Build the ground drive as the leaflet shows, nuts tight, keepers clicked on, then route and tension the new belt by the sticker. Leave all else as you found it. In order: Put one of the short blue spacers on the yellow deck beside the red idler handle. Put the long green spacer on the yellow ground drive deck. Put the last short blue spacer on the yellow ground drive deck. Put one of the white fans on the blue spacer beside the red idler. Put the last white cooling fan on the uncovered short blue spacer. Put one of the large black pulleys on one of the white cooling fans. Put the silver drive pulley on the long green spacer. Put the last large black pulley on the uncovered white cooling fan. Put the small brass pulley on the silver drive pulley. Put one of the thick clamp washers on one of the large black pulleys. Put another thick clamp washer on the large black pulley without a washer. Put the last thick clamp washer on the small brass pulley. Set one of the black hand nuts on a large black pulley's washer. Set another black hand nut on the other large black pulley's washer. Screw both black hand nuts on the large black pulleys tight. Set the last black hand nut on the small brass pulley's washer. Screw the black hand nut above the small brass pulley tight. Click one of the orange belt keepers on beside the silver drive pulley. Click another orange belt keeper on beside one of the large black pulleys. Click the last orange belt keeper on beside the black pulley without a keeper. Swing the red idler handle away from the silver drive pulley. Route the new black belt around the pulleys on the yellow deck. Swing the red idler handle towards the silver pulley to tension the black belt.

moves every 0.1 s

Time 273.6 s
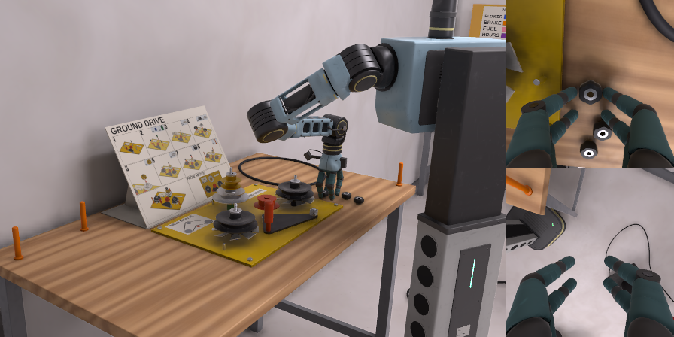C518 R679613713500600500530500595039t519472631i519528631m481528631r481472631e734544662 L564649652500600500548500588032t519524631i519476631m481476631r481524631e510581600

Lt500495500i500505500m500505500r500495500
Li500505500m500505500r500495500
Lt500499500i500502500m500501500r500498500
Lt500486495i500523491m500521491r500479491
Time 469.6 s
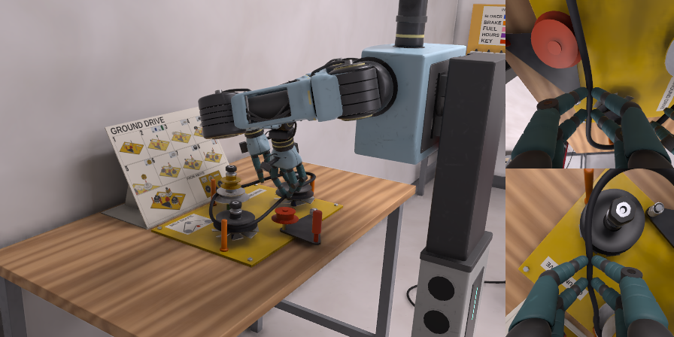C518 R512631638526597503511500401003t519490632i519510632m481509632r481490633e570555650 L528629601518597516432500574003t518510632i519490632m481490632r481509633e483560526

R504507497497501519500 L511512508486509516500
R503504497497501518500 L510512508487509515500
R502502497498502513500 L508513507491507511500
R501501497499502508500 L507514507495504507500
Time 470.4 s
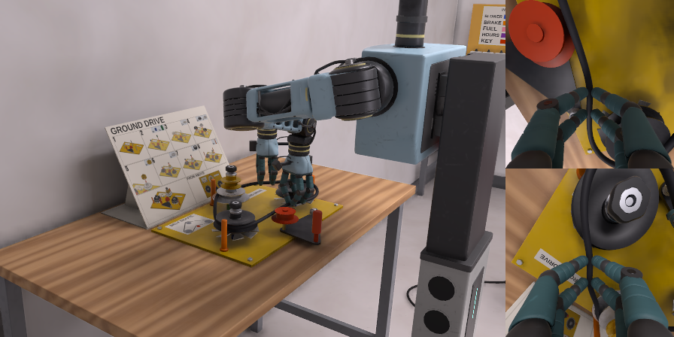C518 R512634637501600500508500400003t519490632i519510632m481509632r481490633e582556658 L532638605498600498440500580003t518510632i519490632m481490632r481509633e494561545

R502499501 L498500503501481499500
R502499502500497500500 L496499503502478498500
R503500505500493500500 L497499502502481499500
R503501508500489500500 L498499500501487499500
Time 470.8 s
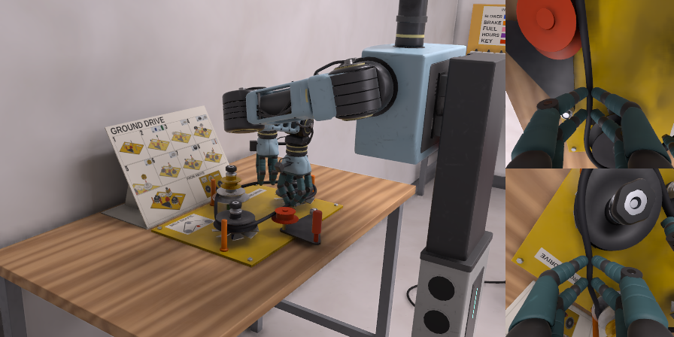C518 R512634638501600500512500401003t519490632i519510632m481509632r481490633e582556658 L531638606500600499423500564003t518510632i519490632m481490632r481509633e494563544

R504505508500489500500 L500499500501493500500
R503509506500492500500 L500499499
R503511503501495498500 L500499500502499499500
R501510501501498496500 L500499499503500498500
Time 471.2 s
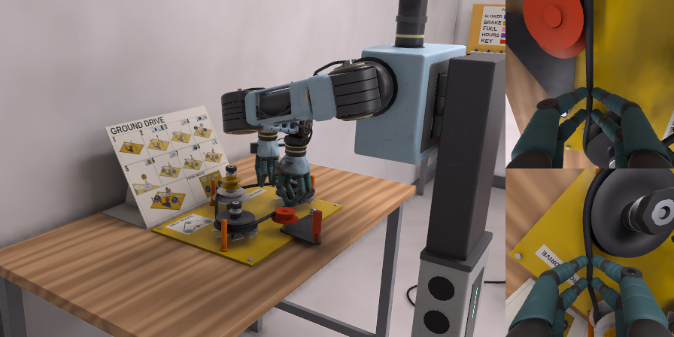C518 R513636640501600500522500403003t519490632i519510632m481509632r481490632e583557658 L530638606500600500420500560003t518510632i519490632m481490632r481509633e493563543

R497507499502499494500 L500499498505500496500
R493503497502499493500 L499499496505500496500
R489500495501498497500 L498499495502500498500
R489499494500497502500e489499493 L498500494499500501500
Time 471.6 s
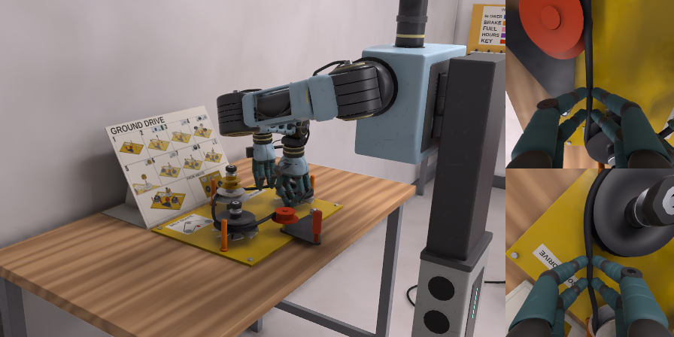C518 R511638640507600501524500403003t519490632i519510632m481509632r481490633e577558654 L530638606504600505420500559003t518510632i519490632m481490632r481509633e491563539

R492499495499498504500 L498500495498500502500
hold
hold
R500499499500500501500
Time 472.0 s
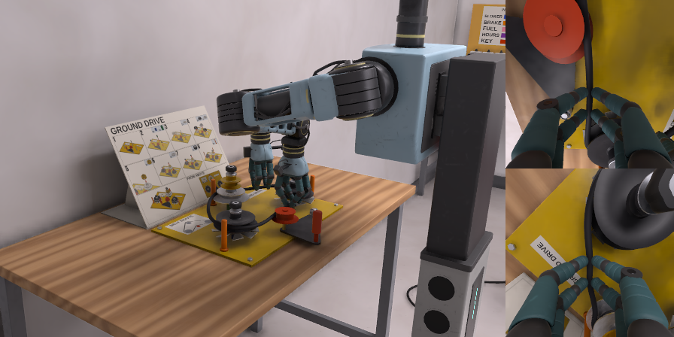C518 R508638638504600501527499404003t519490632i519510632m481509632r481490632e577557654 L529638605502600503420500560003t518510632i519490632m481490632r481509633e491563539

hold
hold
hold
R501500499t500538471i500452452m500451450r500550450 Lt500463472i500548452m500549451r500451450
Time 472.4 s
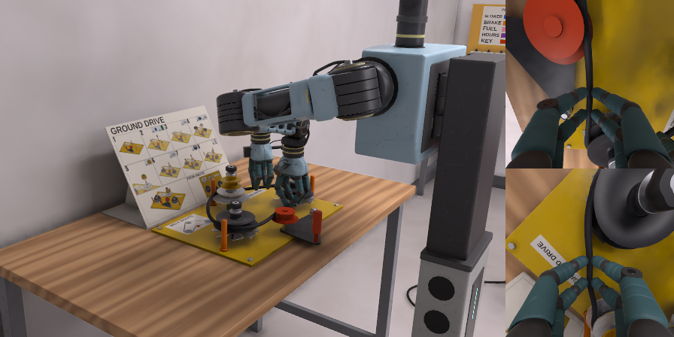C518 R508638638504600501527500404003t519490632i519510632m481509632r481490632e577557654 L529638604502600503420500560003t518510632i519490632m481490632r481509633e491563539

Rt500529481i500460468m500459467r500541467 Lt500472481i500540468m500541467r500460466
Rt500507494i500486490m500486490r500515490 Lt500493494i500514490m500515490r500486489
Rt500491499i500508499m500509498r500492498 Lt500509499i500492499m500492498r500509498
Rt500488499i500512499m500512498r500488498 Lt500511500i500488500m500488499r500512499
Rt500488500i500513500m500513499r500487499 Lt500512501i500486501m500487500r500513500
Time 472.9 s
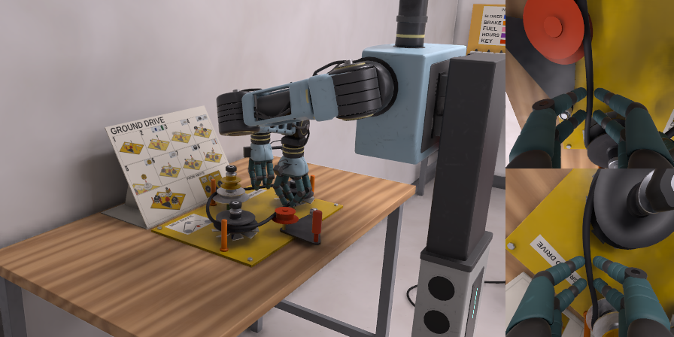C518 R508638638504600501527500404010t519486630i519512630m481513631r481488630e577558654 L529638604502600503420500560009t518514630i519488630m481488630r481512630e491563539

Rt500493500i500508500m500510500r500492500 Lt500506500i500492500m500489500r500508500
Rt500499501i500502501m500503501r500498501 Lt500501500i500497500m500497500r500502500
Rm500499501 Li500501500m500501500
Rt500502500i500499500 Li500501500
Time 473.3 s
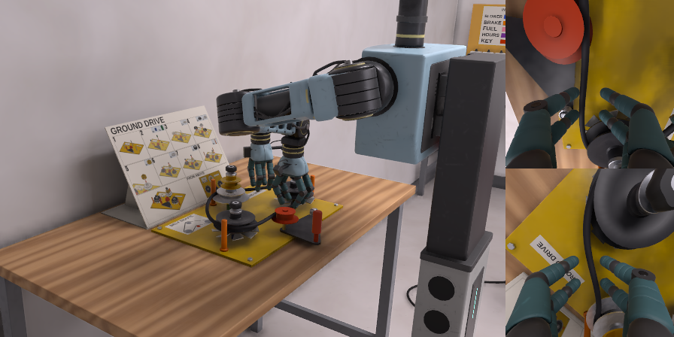C518 R508638638504600501527500404028t519478631i519522631m481523631r481478631e577558654 L529638605502600503420500560027t518522631i519478631m481476631r481522631e490563539

hold
hold
R501493499 L501491499t500507500i500493500m500494500r500507500
R501485499 L501482498500499500500t500508500i500492500m500493500r500508500
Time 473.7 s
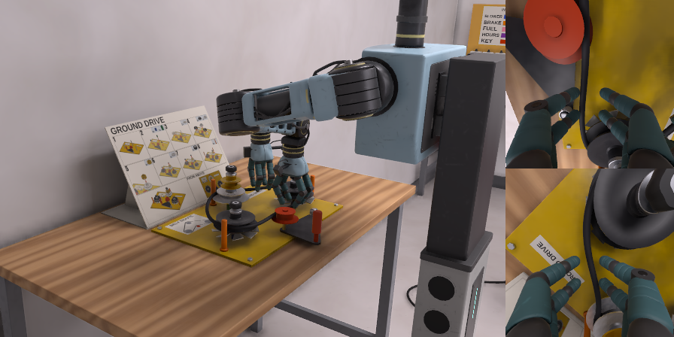C518 R508638638504600501527500404025t519479631i519521631m481521631r481479631e577557654 L529637605502600503420500559028t518522631i519478631m481478631r481522631e490563539

R503473502 L504471489499496500500
R505464507 L509465477499491500500
R512463519500500501500 L515467462499485501500m500498500
R520467531 L520474448498479501500e485488476
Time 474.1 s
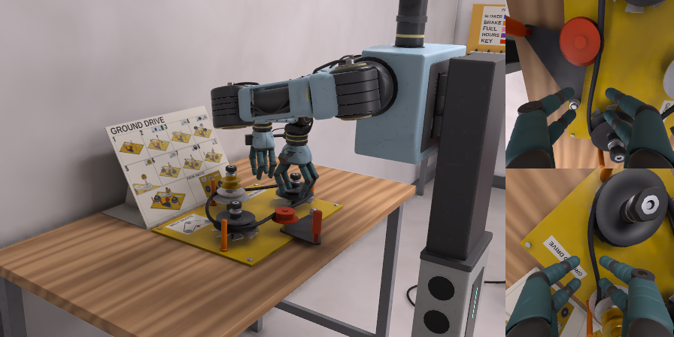C518 R509629640503600501527500404025t519479631i519521631m481521631r481479631e581553657 L531628600502600503416500554041t518529631i519471631m481472631r481529631e487558535

R525471540500500502500 L522479440498475501500
R527473544e533485517 L523481438498474500500
R526475543500500501500e532487514 L523484439497474500500
R523477539500500501500e530487511 L521488444497476500500
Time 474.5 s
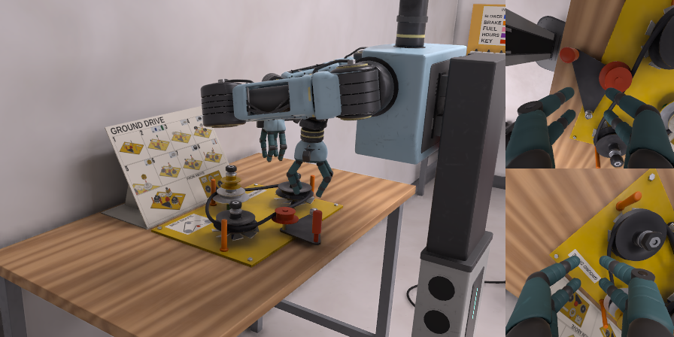C518 R519618655501600501527500404025t519479631i519521631m481521631r481479631e593548664 L538620578500600502403500525042t518529631i519471631m481471631r481529631e482556526

R518482530 L515500459498483500500
R513487521 L509510475
R508493511500500500500 L504511488498496500500
R504496505
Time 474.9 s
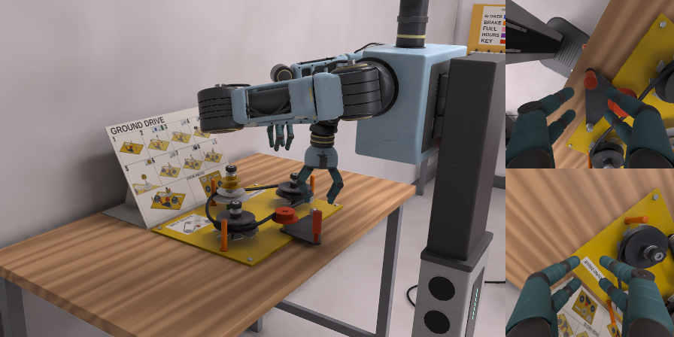C518 R524613664500600500527500404025t519479631i519521631m481521631r481479631e599545666 L542621568500600501401500510042t518529631i519471631m481471631r481529631e481558522

L501502498
L501501498500500500500
L501500498
hold
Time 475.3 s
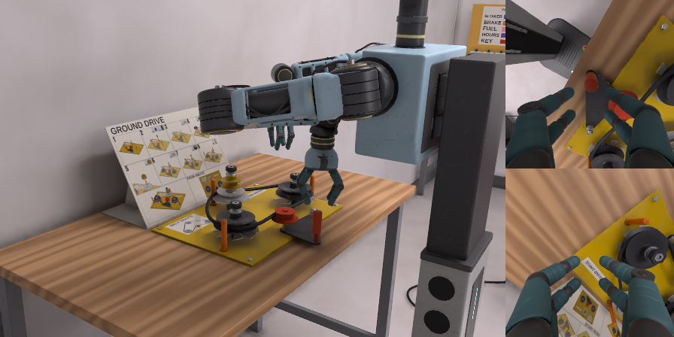C518 R524613664500600500527500404025t519479631i519521631m481521631r481479631e600545666 L542622567500600500400500509042t518529631i519471631m481471631r481529631e481558522

hold
R500500499
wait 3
L500504499
L500510499
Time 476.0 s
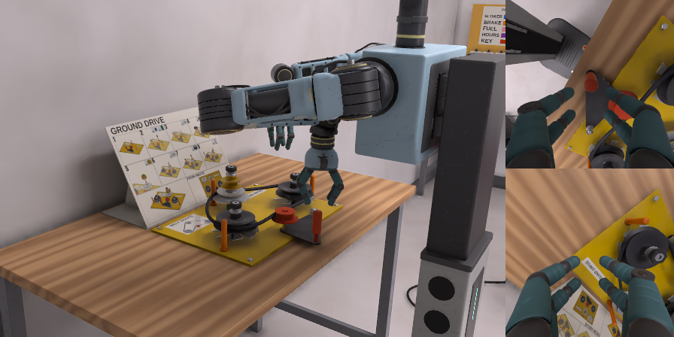C518 R524613664500600500527500404025t519479631i519521631m481521631r481479631e600545666 L542622567500600500400500510042t518529631i519471631m481471631r481529631e481558522

L500517499
L500522499
L500521499
L500517499
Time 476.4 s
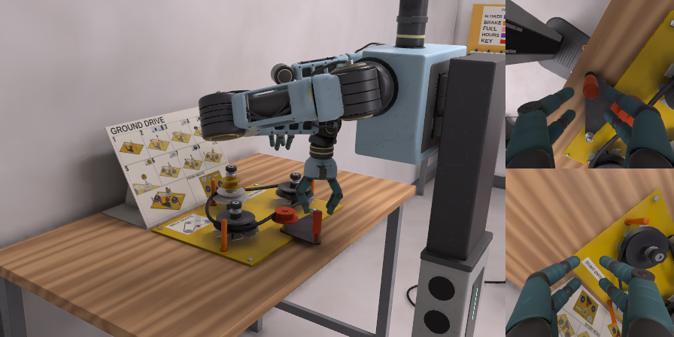C518 R524613664500600500527500404025t519479631i519521631m481521631r481479631e600545666 L542628567500600499400500509042t518529631i519471631m481471631r481529631e482562522

L501510499
L501505499501500500500
hold
Lt500494500i500506500m500505500r500494500
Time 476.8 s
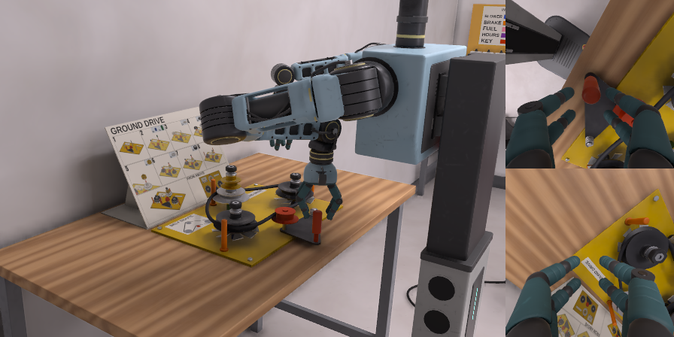C518 R524613664500600500527500404025t519479631i519521631m481521631r481479631e600545666 L542632567500600500400500510042t518529631i519471631m481471631r481529631e482563522

L500499499t500488500i500512500m500512500r500488500
Lt500488500i500512500r500488500
Lt500498500i500502500m500502500r500498500
Lt500491497i500514495m500514495r500486495
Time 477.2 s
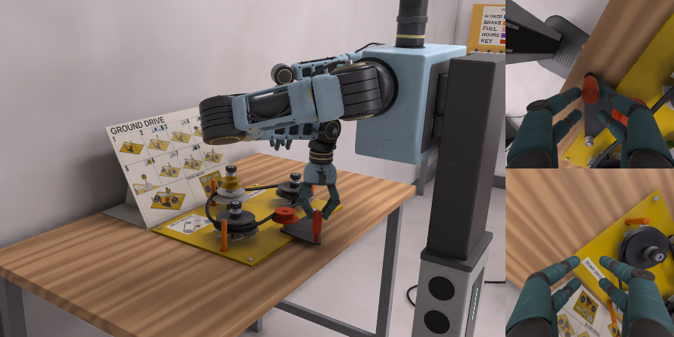C518 R524613664500600500527500404025t519479631i519521631m481521631r481479631e600545666 L542631567500600500400500510022t518519631i519481631m481481631r481519631e482563522

Lt500479490i500531483m500531484r500469483
Lt500467480i500545466m500545467r500455466
Lt500467478i500545463r500464469
Lt500465478i500546462m500534471r500466471
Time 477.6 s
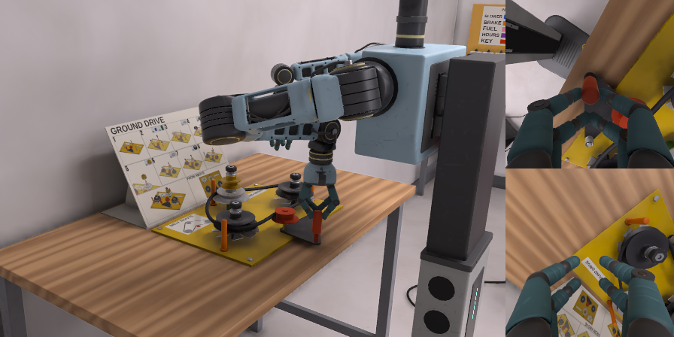C518 R524613664500600500527500404025t519479631i519521631m481521631r481479631e600545666 L542632567500600500400500510016t518516629i519484630m481495625r481504625e482563522

hold
hold
L497499499500503500500
L492499500500506500500
L484499502500512500500
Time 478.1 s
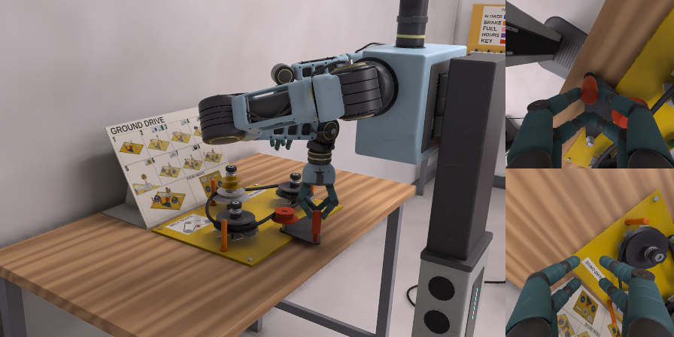C518 R524613664500600500527500404025t519479631i519521631m481521631r481479631e600545666 L541632567501600500401501514016t518515629i519483630m481495626r481504625e482563521

L476499503500517501500t500467480i500547461
L469499506500521501500
L468499508500523500500e495483491
L472499510500523500500
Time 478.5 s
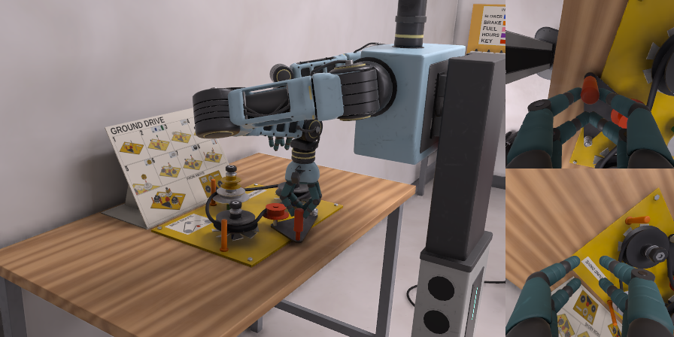C518 R523613665500600500527500404025t519479631i519521631m481521631r481479631e600545666 L530632570501600500407501537016t518516630i519484630m481495626r481504625e480558517

L477499510500522501500
L482499509500519501500i500546462m500533472r500468472
L485499509500516500500
L487499508500513500500
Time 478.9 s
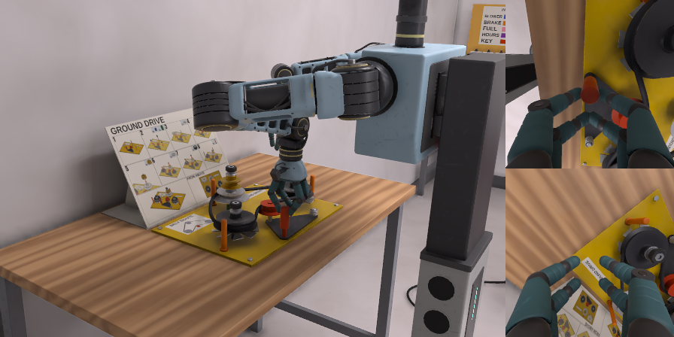C518 R524613664500600500527500404025t519479631i519521631m481521631r481479631e600545666 L523632574501600500418501557016t518516630i519484630m481495626r481504625e479555516

L488499508501512500500t501468480i500545463m500532473r500468473
L490499507501510500500
L493499506500509500500
L496500503
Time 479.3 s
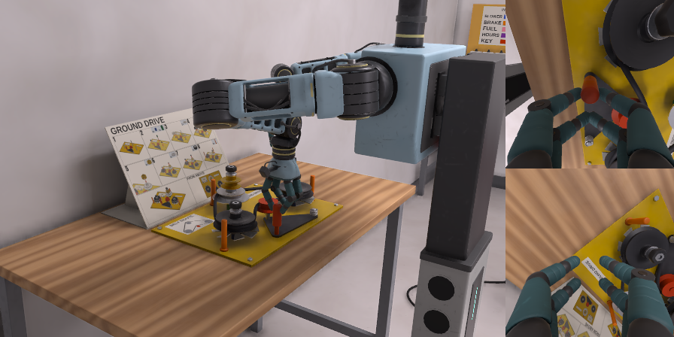C518 R524613665500600500527500404025t519479631i519521631m481521631r481479631e600545666 L519632577501600500425501567016t519516630i519484630m481495626r481504625e479554516

Lt500467480i500546462m500533472r500467472
hold
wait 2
Lt500482492i500528485m500519488r500481488
Lt501500500i500499500m500501500r500500499
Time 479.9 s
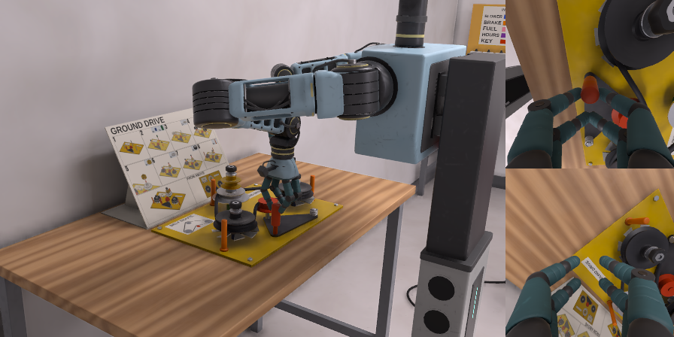C518 R524613665500600500527500404025t519479631i519521631m481521631r481479631e600545666 L519632578501600500426501568016t519516630i519484630m481495626r481504626e479553516

Lt500502500i500498500m500498500r500502500
Lt500503500i500496500m500496500r500504500
Lt500509500i500489500m500486502r500514502
Lt500515500i500486501m500479504r500521504
